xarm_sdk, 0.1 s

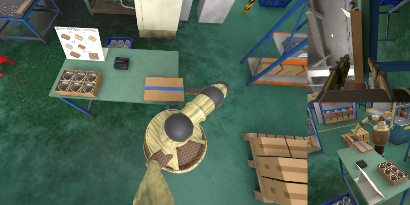R 231 -435 14, 65 76 1, 0 0 -100, 56. Base. Camera 17 145 1022, 31 -24 -92, -62 -78 0
arm.set_servo_cartesian([230.9, -435.4, 14.2, -89.7, 0.0, -40.6])
arm.set_gripper_position(361)
base.move(0.0, 0.0, 0.0)

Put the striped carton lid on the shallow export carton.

arm.set_servo_cartesian([232.2, -434.4, 14.4, -89.7, 0.1, -40.6])
base.move(-0.1, -0.2, 0.0)
